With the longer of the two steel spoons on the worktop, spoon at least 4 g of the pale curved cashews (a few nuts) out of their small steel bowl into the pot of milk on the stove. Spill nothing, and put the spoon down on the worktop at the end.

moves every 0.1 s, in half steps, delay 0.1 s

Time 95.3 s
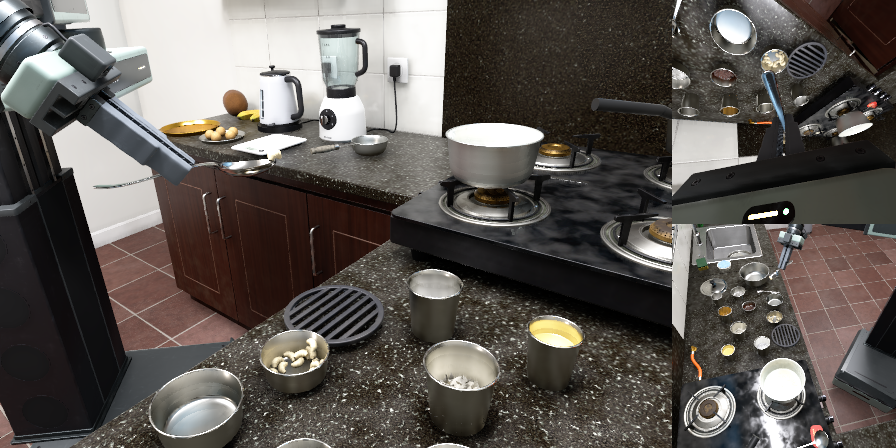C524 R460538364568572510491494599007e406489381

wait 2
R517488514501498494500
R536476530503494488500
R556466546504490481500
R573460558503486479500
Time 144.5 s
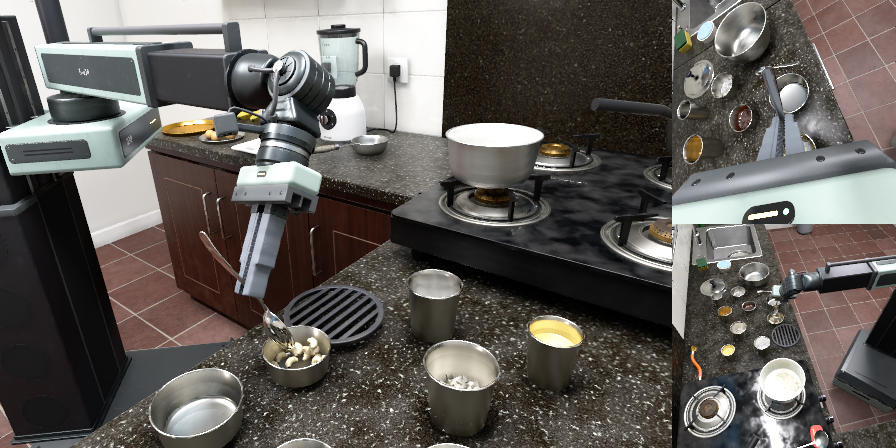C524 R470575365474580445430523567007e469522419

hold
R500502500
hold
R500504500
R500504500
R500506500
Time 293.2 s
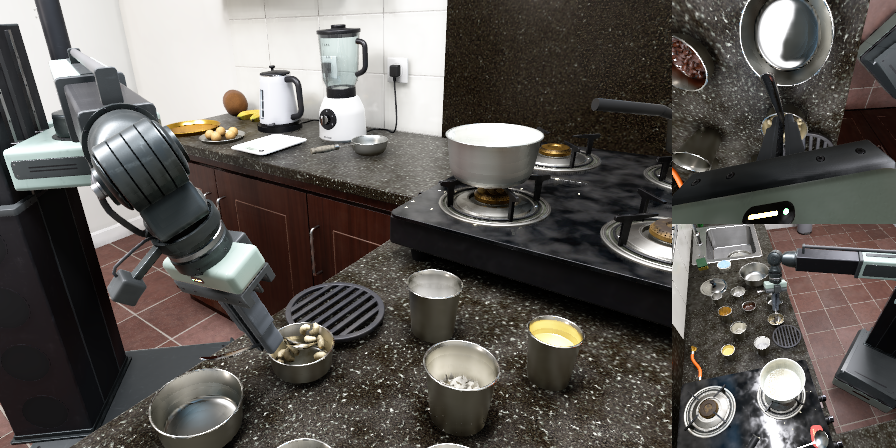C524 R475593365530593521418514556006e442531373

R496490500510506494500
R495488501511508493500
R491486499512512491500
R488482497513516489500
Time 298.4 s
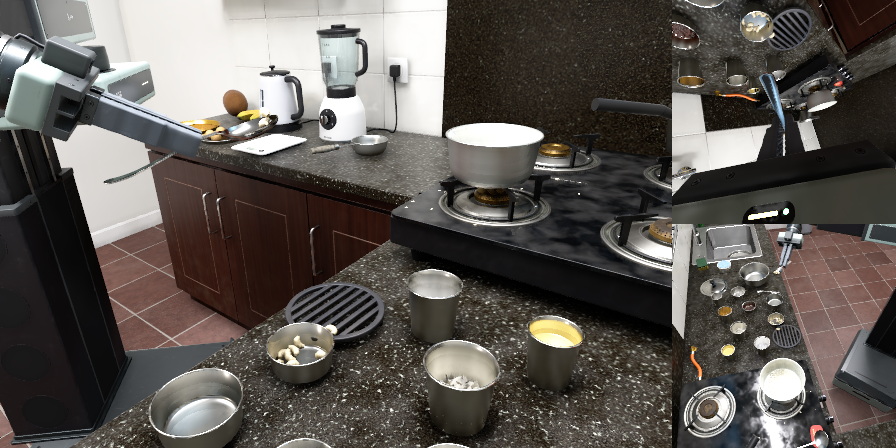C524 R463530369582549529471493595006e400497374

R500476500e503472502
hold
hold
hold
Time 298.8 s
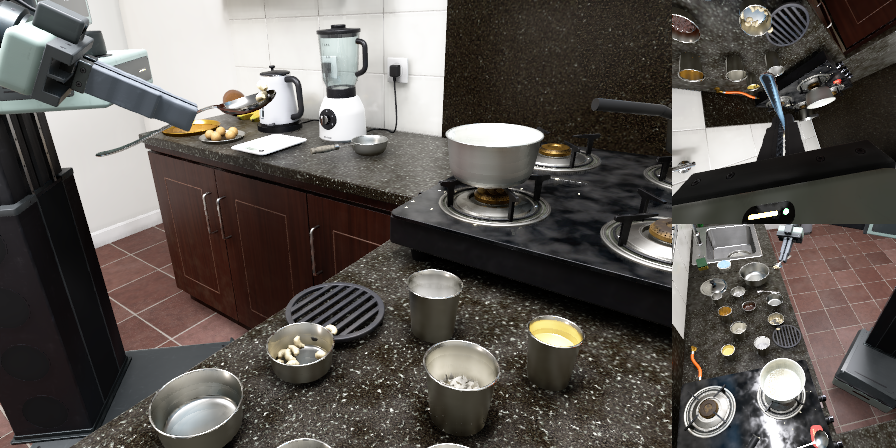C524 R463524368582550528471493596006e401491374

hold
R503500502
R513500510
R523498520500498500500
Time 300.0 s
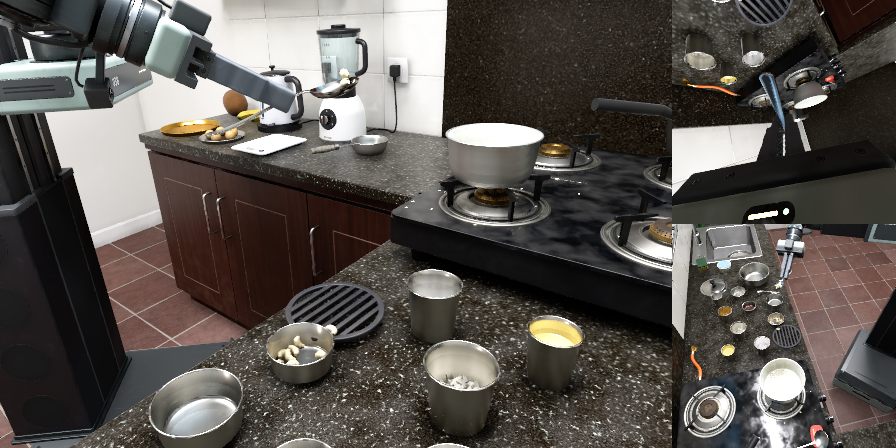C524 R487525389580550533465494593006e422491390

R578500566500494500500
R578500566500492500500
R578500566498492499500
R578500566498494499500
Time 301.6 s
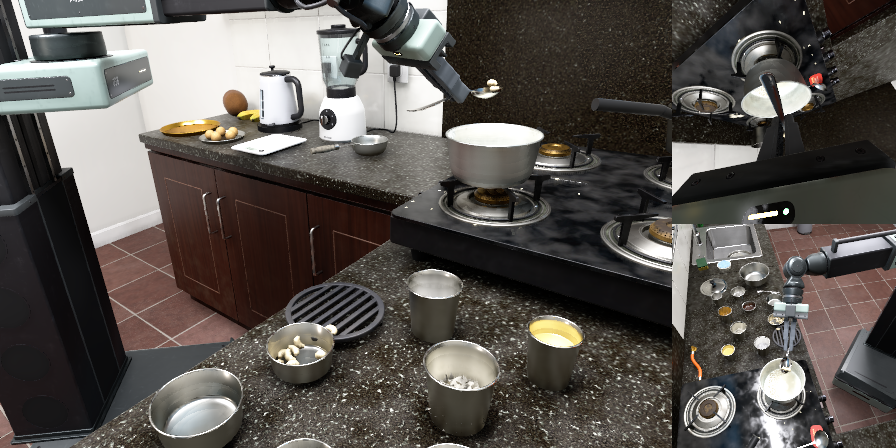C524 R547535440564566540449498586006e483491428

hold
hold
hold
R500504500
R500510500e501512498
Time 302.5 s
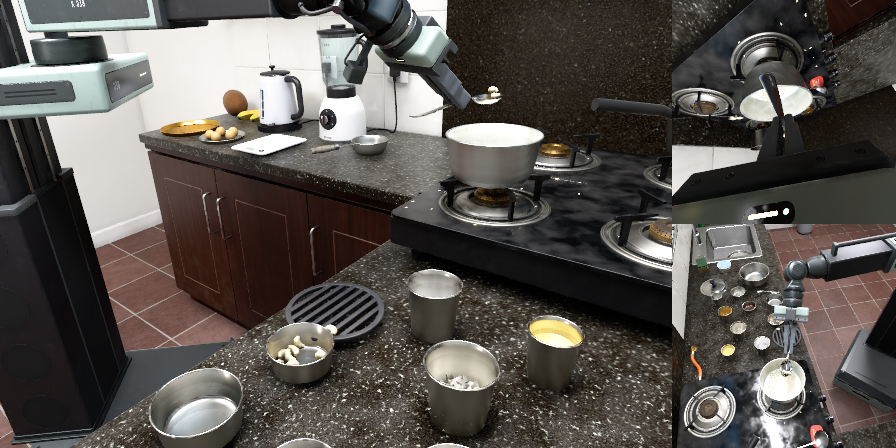C524 R547537440564566539449499586006e484493429

R503508499495492501500
R508518498486484504500
R511522497484482504500
R510524499483482506500
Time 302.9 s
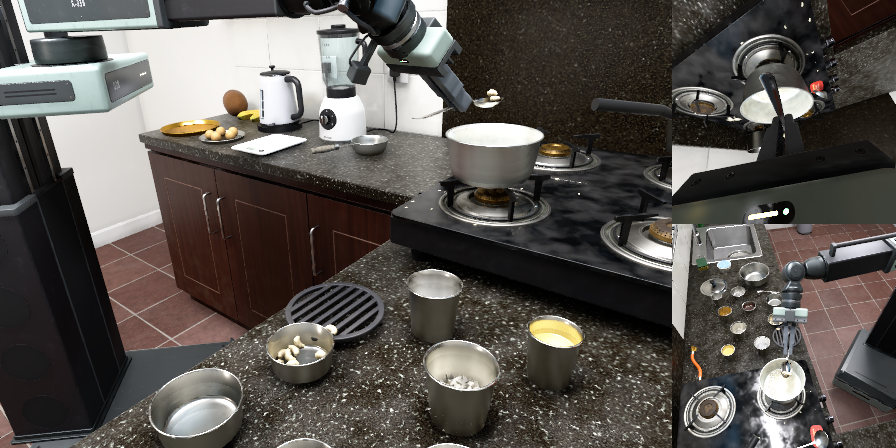C524 R548539440561569540444502583006e487493428

R510526499482480508500
R514528499483476509500
R516528500482474511500
R514528499484474512500
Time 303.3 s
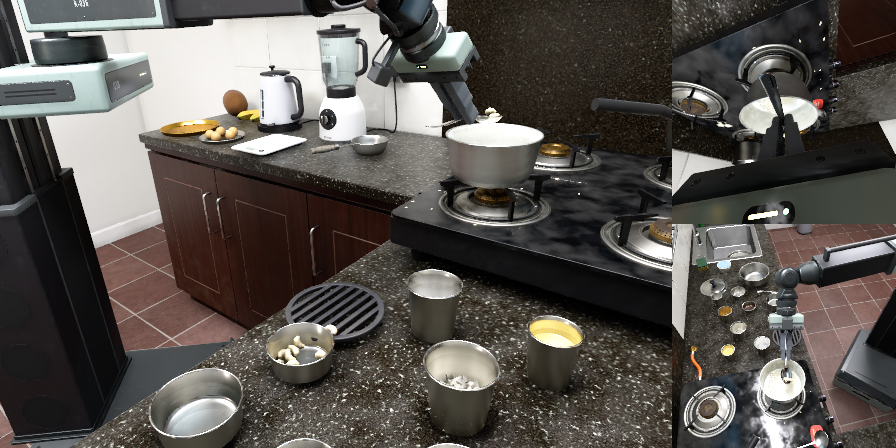C524 R551544440550577539431509572006e496493428

R513526501484476512500
R512524500485478510500
R510520499485482510500
R507518500484486507500
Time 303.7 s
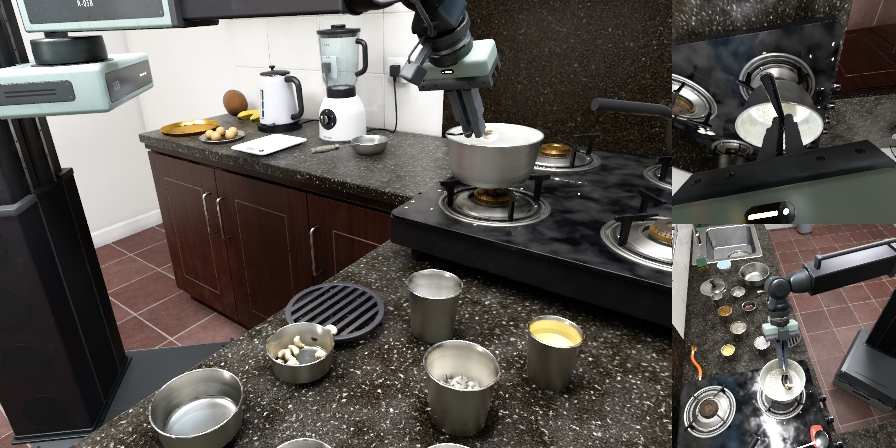C524 R554550440536585537418510556006e508493428

R504516500484488507500
R504514500485490505500
R500508504488500500500
R492504507490510494500
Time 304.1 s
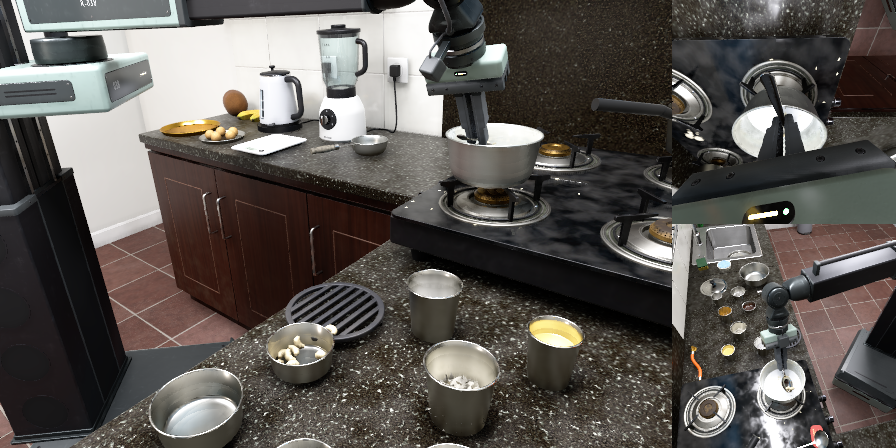C524 R555554440528591530412511547006e514493432

R486500508491514492500
R488498509489516491500
R490496510485518489500
R487494511481518489500
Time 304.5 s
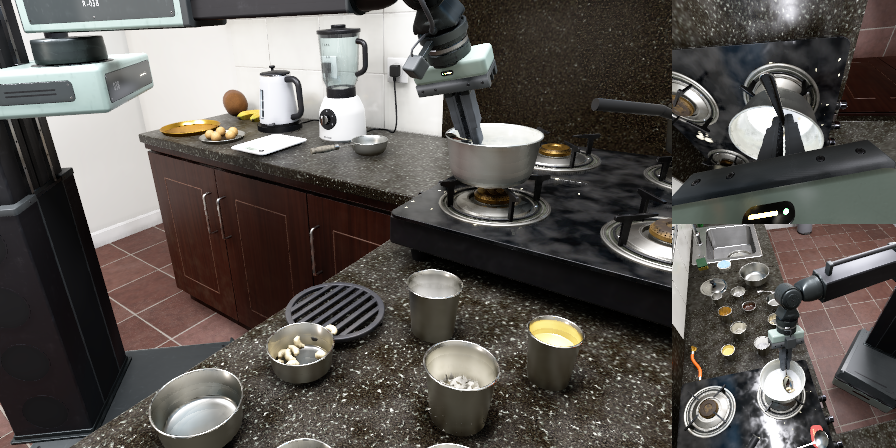C524 R553554441535591520418520554006e507493440

R487494511480514491500
R491494508477512491500
R493494508476510493500
R493492508475508495500
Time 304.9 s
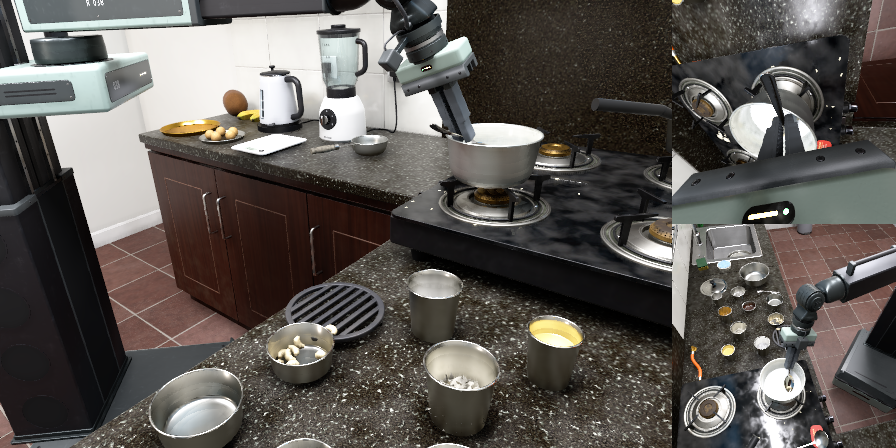C524 R551553444543590501426534558006e499493454

R495492504474506497500
R496492502473504498500
R499492502473502503500
R500490500472500505500
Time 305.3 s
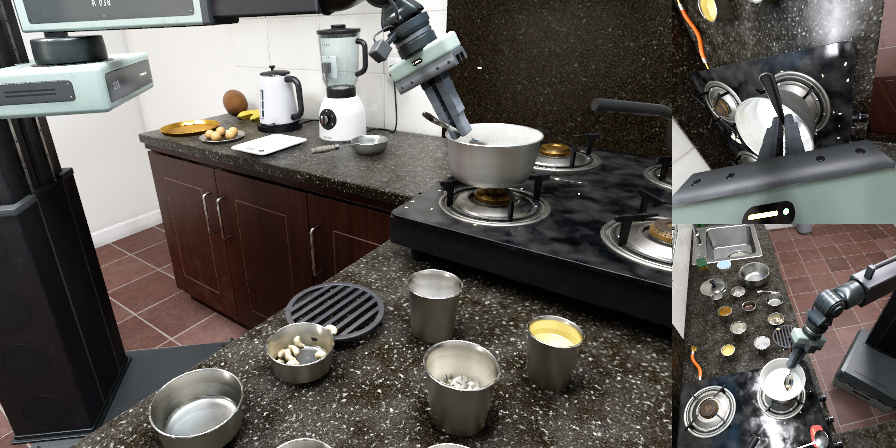C524 R549551445545587482430547554006e496493466

R502488501473498507500
R502486501471498511500
R504486500469496514500
R508486502469494517500
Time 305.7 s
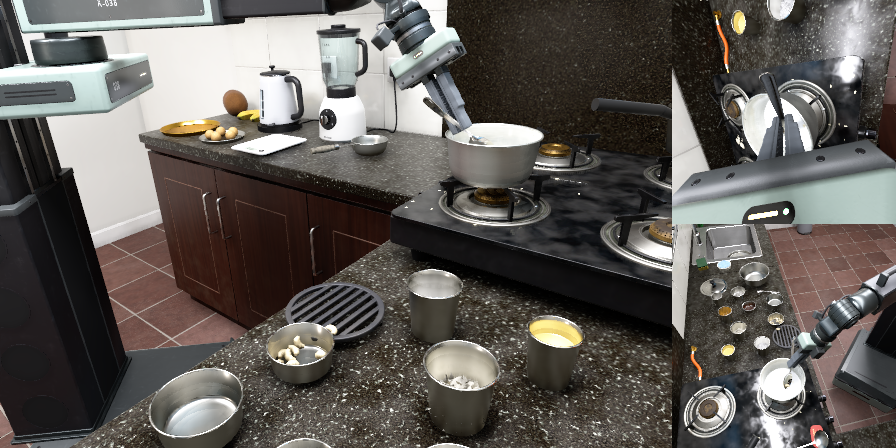C524 R550549445541584464427554542006e498493477

R511486502471494522500
R511486504473494523500
R511488504478496522500
R510490503484498521500
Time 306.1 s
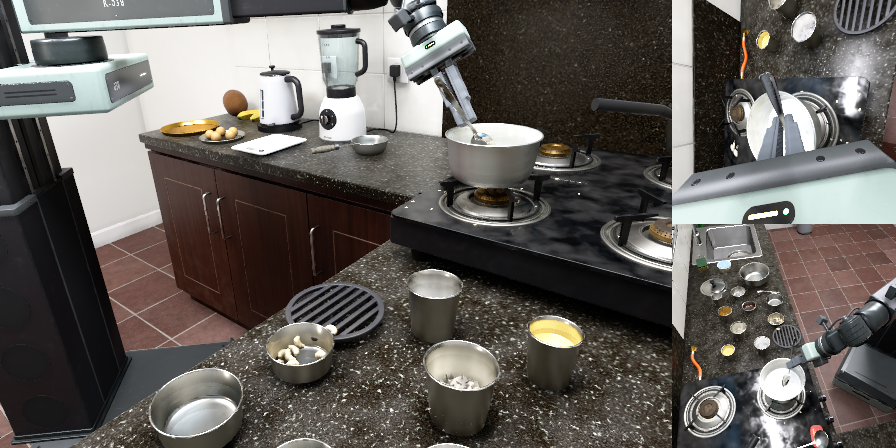C524 R552546445530579447417549526006e507493486

R510492503486498520500
R510492503490498517500
R505494503494498510500
hold
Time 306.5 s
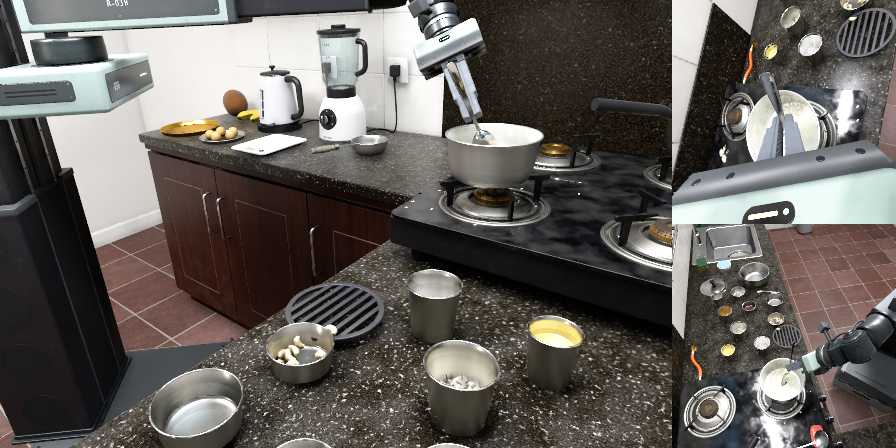C524 R554544446520577439410539520006e516493492

R500500500
hold
R500500500
hold
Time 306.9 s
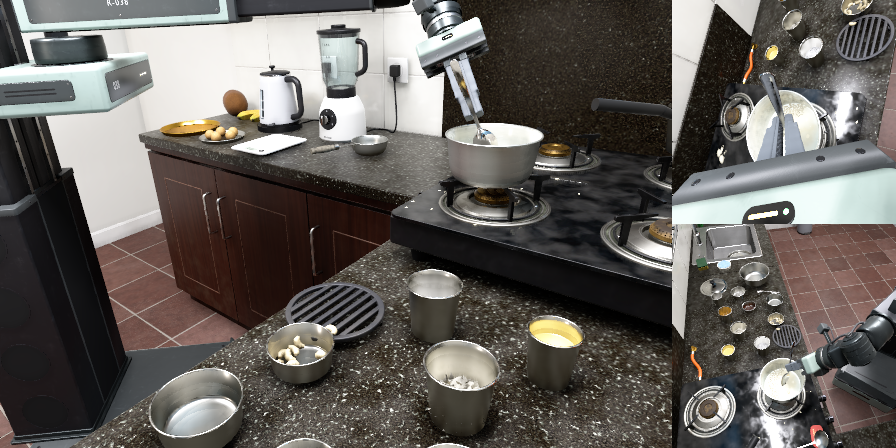C524 R554544446519577439409538519006e517493492

R499498502498500499500
R492490502495498493500
R483480502492496486500
R473468503487494479500
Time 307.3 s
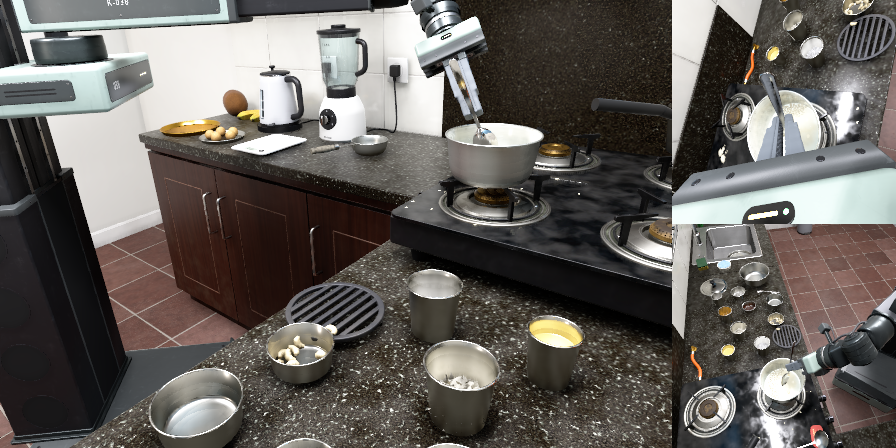C524 R554543446521575438410540518006e515493493

R468458503484490472500
R466452499486488469500
R468452495489486466500
R474454489494484466500
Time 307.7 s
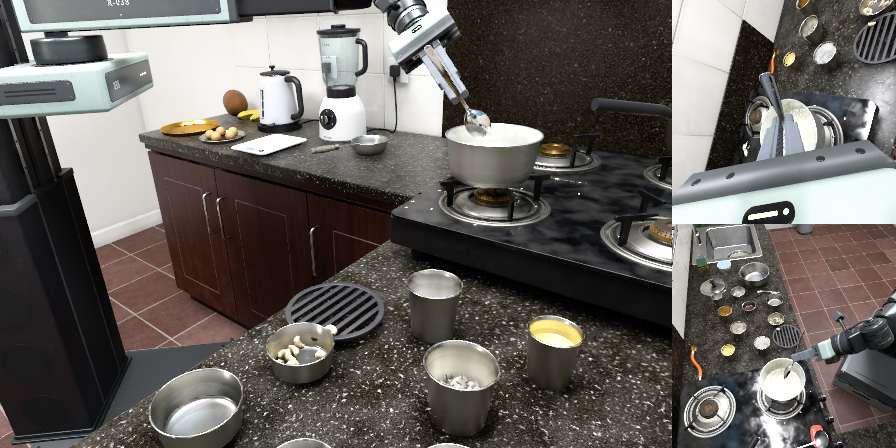C524 R547535447539563433419558508006e496493496

R478456485497484466500
R480456482501482466500
R485456482500480468500
R488462484501484475500
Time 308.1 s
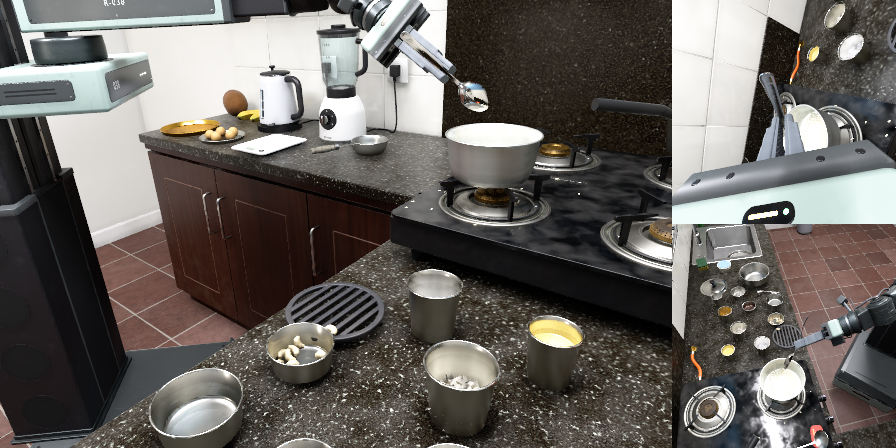C524 R542526444561549438436577497006e477493491

R493472489501488482500
R497484494499494490500
hold
hold
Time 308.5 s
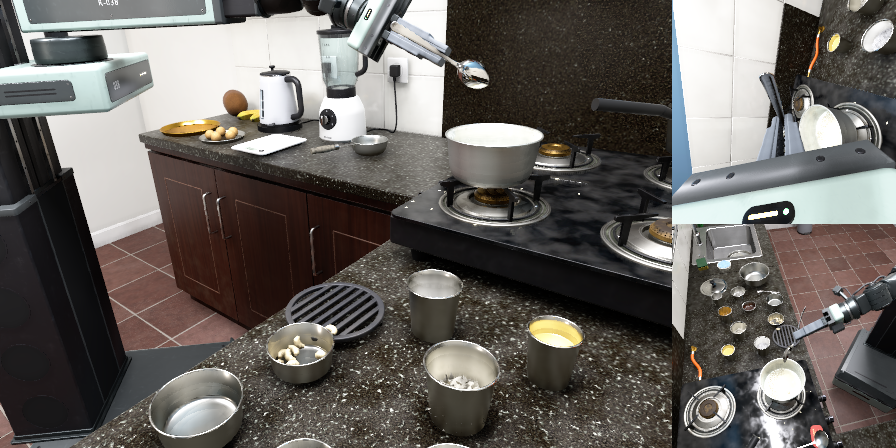C524 R540520441573540445447585492006e467493486

hold
R499506497506500497500
R500510493516498493500
R497514489527498490500
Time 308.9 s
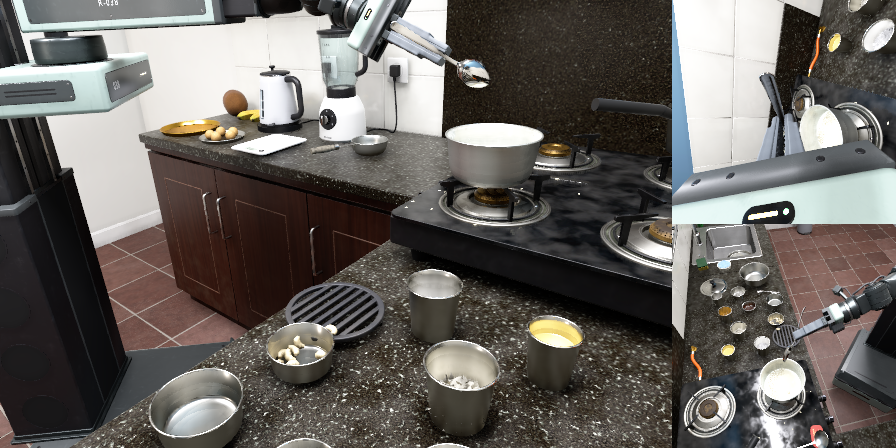C524 R540520441573540445448585494006e467493485

R493514484532500488500
R493512484535500488500
R493512484535502488500
R492508486535502488500
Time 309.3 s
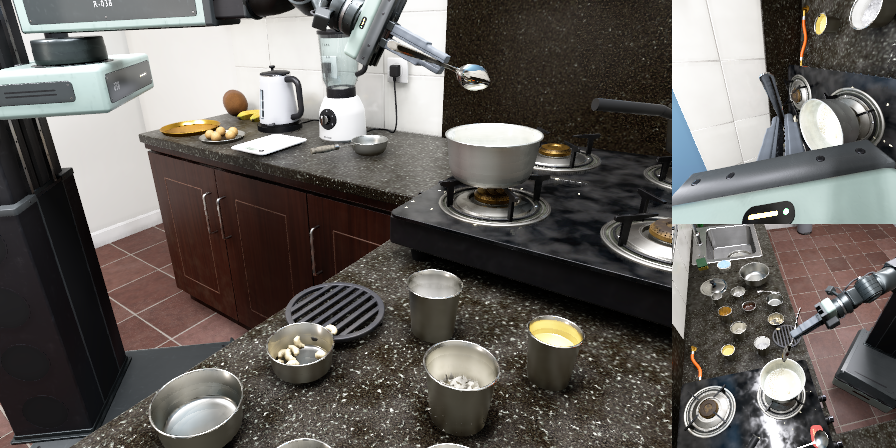C524 R539523438578545455456589513006e464493477

R494506487533504487500
R492502486533506487500
R493502489533506487500
R492500491535508488500
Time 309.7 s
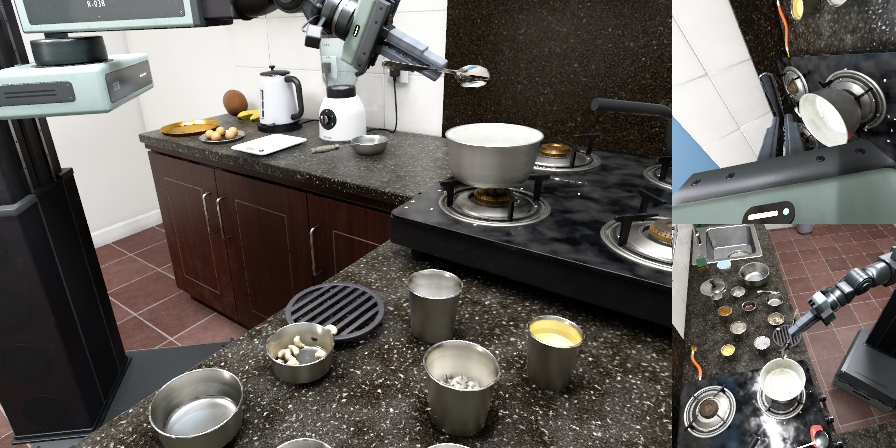C524 R538524435581547465466587537006e461493470

R492500493534510489500
R491500492531512490500
R491500492531514490500
R489504491531516490500
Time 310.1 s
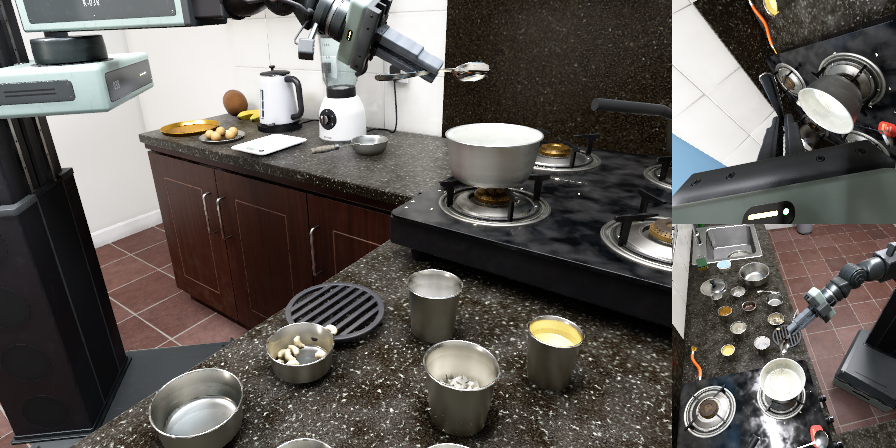C524 R536525433583548470477577560006e458492465

R490506490531518490500
R488506489530518492500
R488506489529520494500
R488506489529522494500
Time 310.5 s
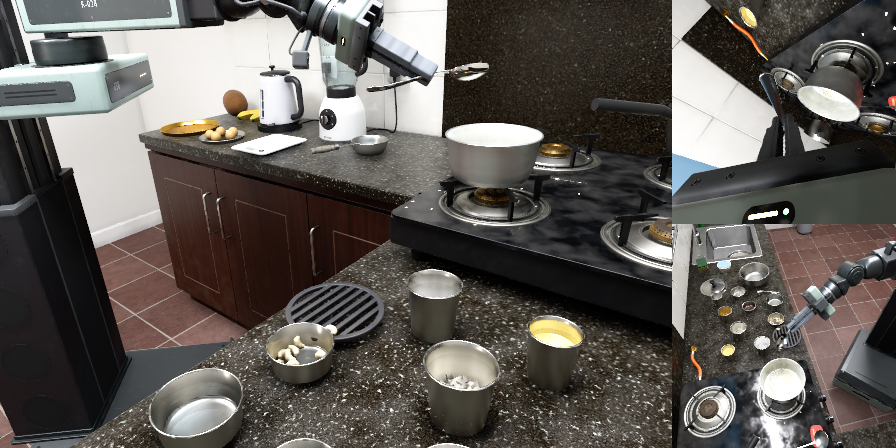C524 R534526431583549471491561578006e456493463

R490508490528522495500
R488508489528522495500
R488508489528524495500
R487510486526526494500
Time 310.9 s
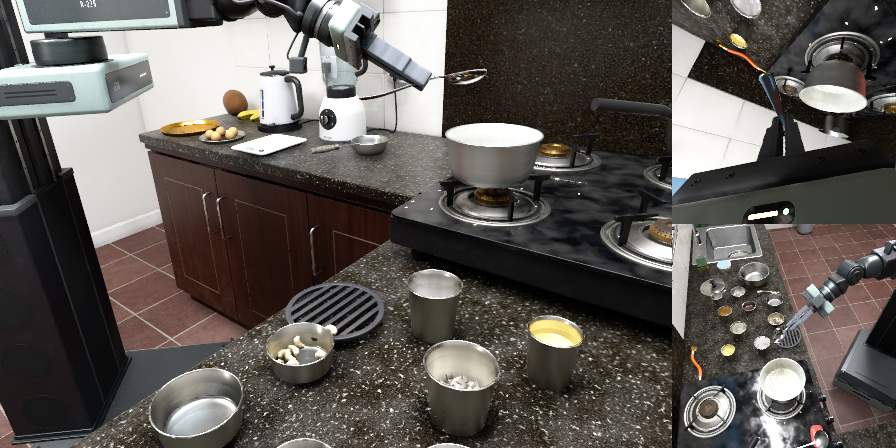C524 R531527428580551468508543590006e456493462

R488512484525526496500
R488512481525526496500
R487512479523528497500
R486516476523528497500
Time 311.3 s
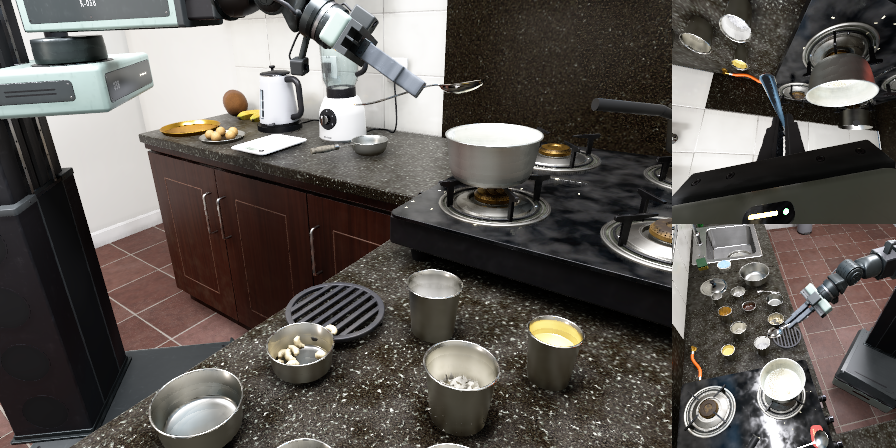C524 R528530425575555464528524593006e456493462

R487518474522528499500
R486520471522530499500
R487520470521530500500
R489518475516524500500
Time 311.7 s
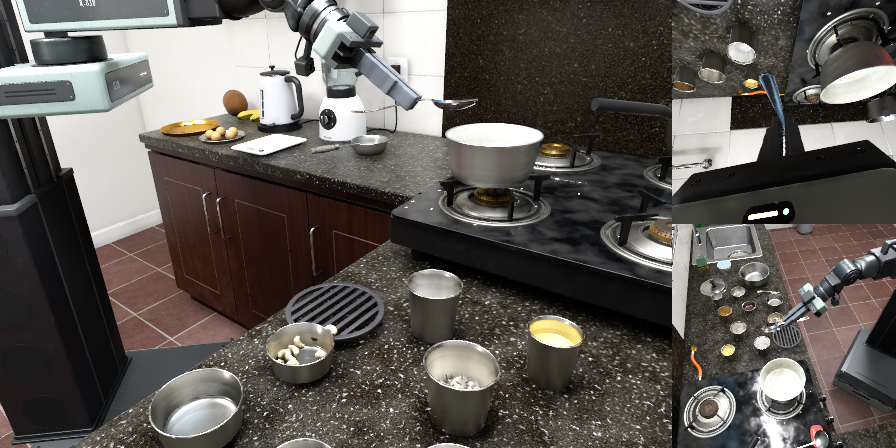C524 R526534419567561458548508587006e459493460

R492514482511518502500
R496508491506510501500
R499502497
hold
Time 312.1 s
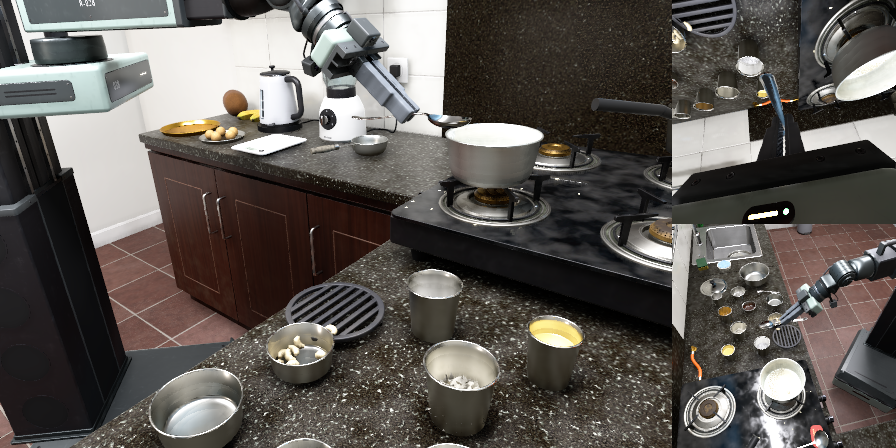C524 R524537415560565455560500580006e462493458

hold
R500500500
R500504500
R500512500e498514499
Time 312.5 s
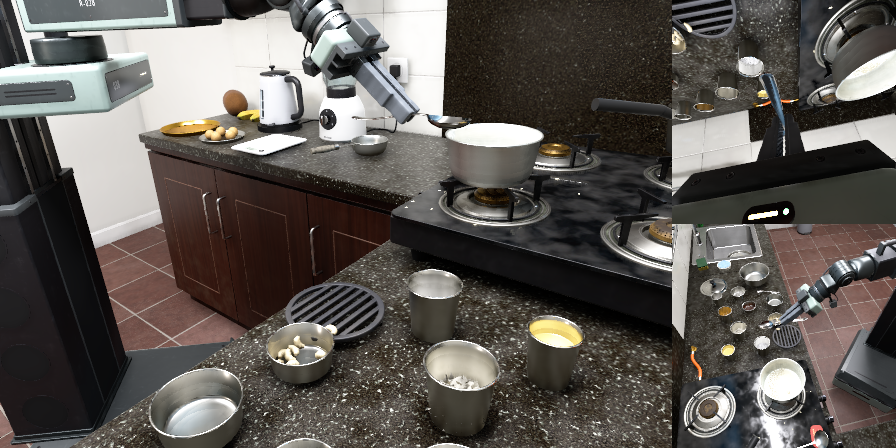C524 R524537415560566455560500580006e462493458

R500522500e498524499
R500530500e498532499
R500538500e500538500
R500546500e501542498
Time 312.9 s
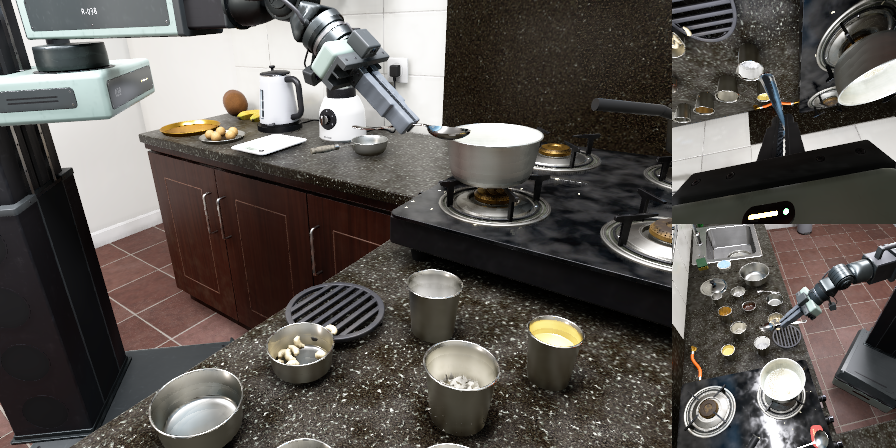C524 R524541415561566455560500580006e462497458

R500554500e505544496
R500554500e505544496
R500552500e504544498
R500548500e500544500
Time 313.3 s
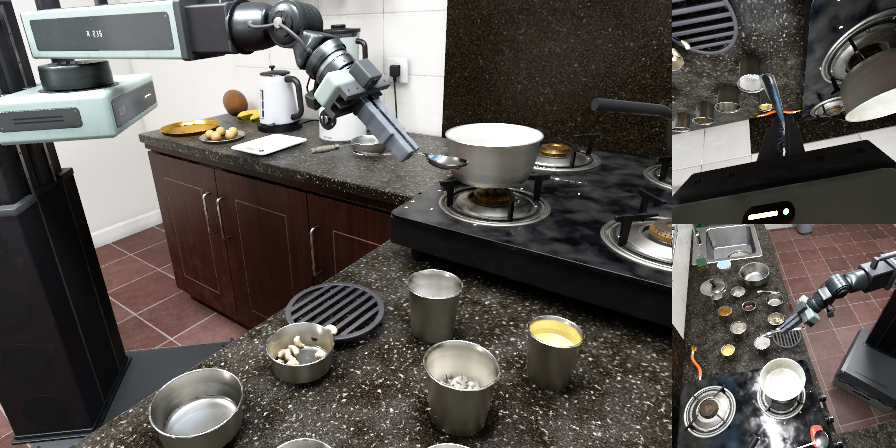C524 R524552415560567455560500580006e462507458

R500550500e501544498
R500550500e500542500
R500548500e500544500
R499548502e500542500
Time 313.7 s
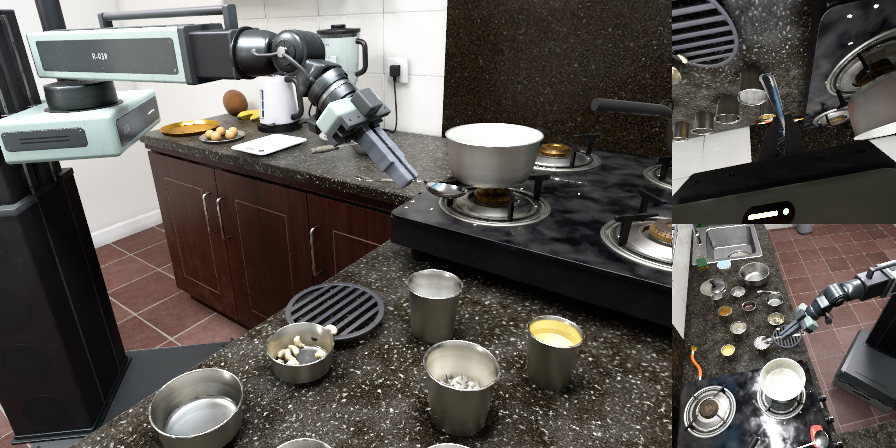C524 R524562415560567455560500580006e462517458

R499548502e500544500
R500548500e500542500
R500548500e501544498
R500548500e500544500
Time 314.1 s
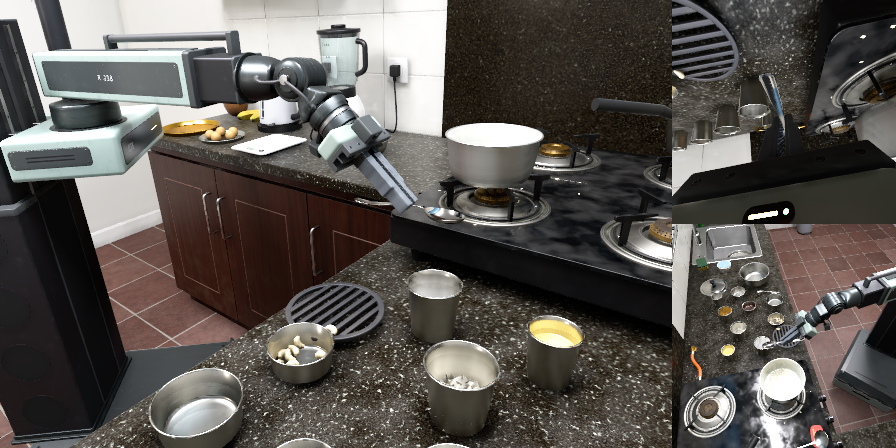C524 R524572415560567455560500580006e462527458

R500550500e501544498
R500548500e501542498
R500548500e500544500
R500548500e500544500
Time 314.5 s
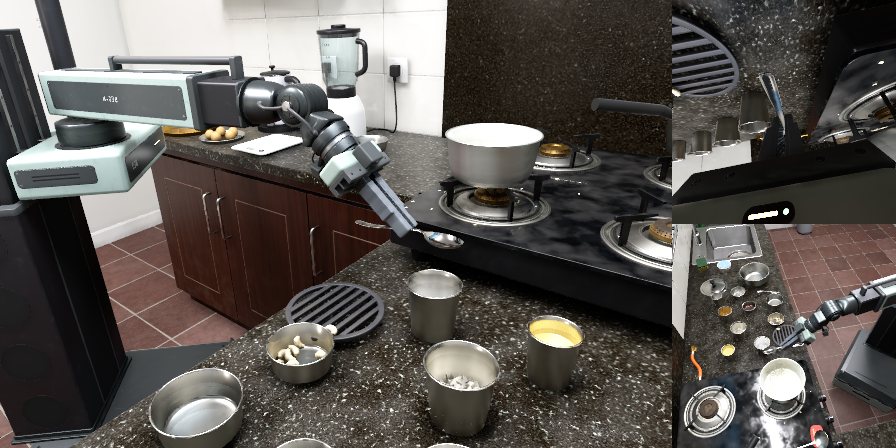C524 R524582415560567455560500580006e462537458

R500546500e500544500
R500550500e501544498
R500550500e501544498
R500546500e498544499
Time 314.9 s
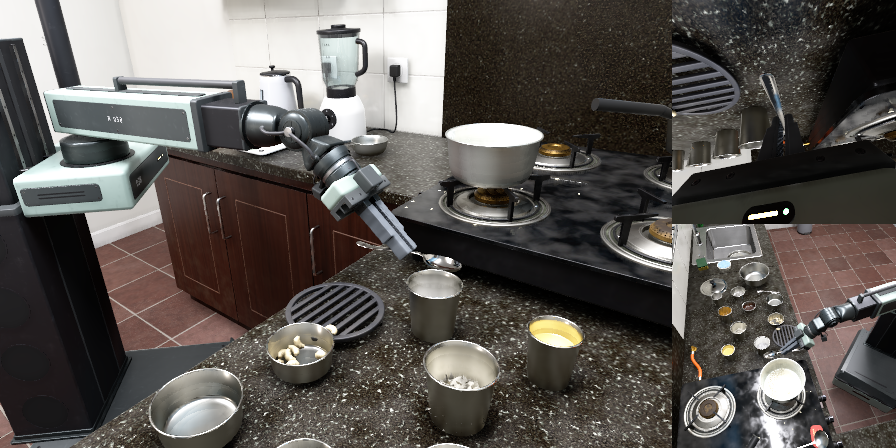C524 R524592415560567455560500580006e462547458

R498542499e496544502
R500534500e494542503
R500522500e496528502
R500510500e497514501
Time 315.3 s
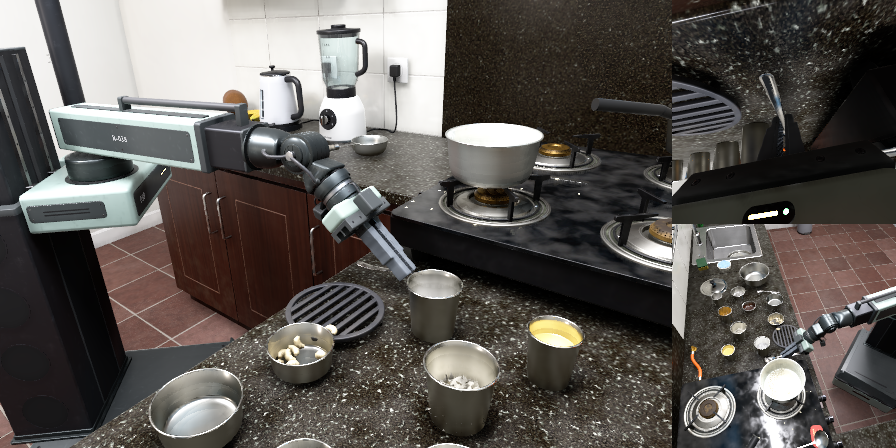C524 R524601415560566455560500580006e462557458

Re500504500
R500500500
hold
hold
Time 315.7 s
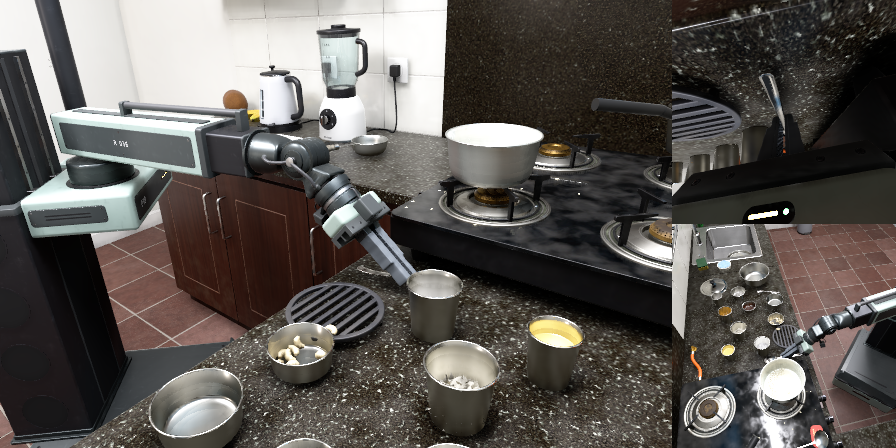C524 R524602415560566455560500580006e462558458

hold
R500500500
R500502500
R500506500
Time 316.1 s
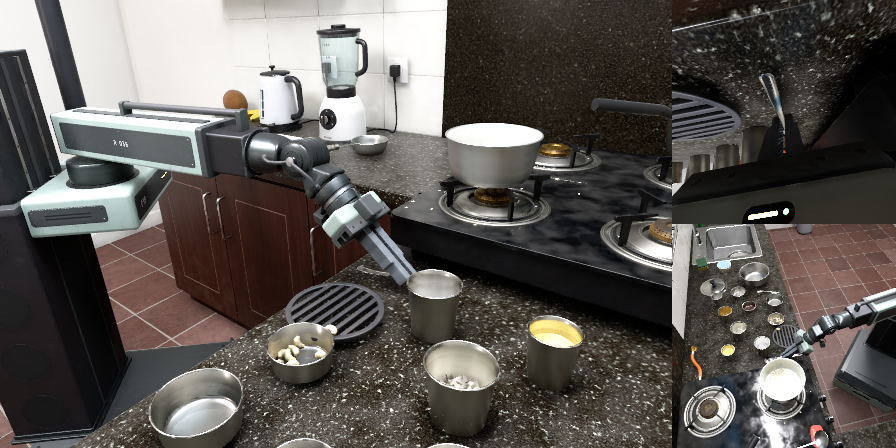C524 R524602415560566455560500580006e462558458

R500506500
R500506500e497508501
R500508500e497510501
R500510500e497512501
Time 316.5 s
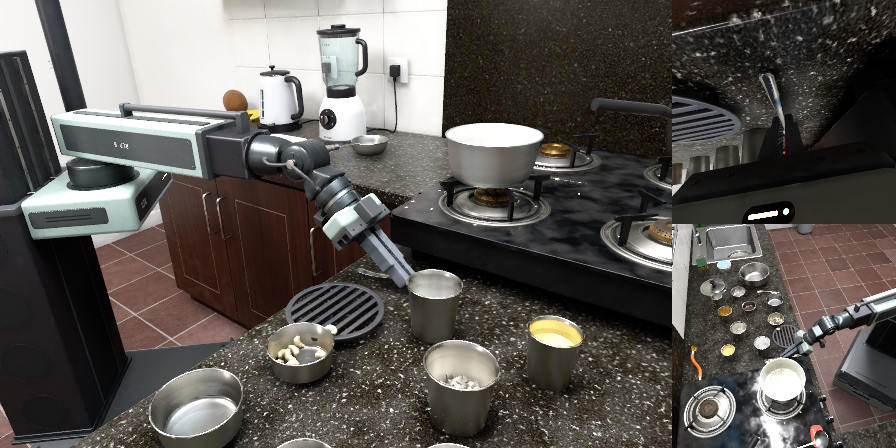C524 R524603415560566455560500580006e462559458

R500508500e497510501
R500508500e497510501
R500508500e497510501
R500500500
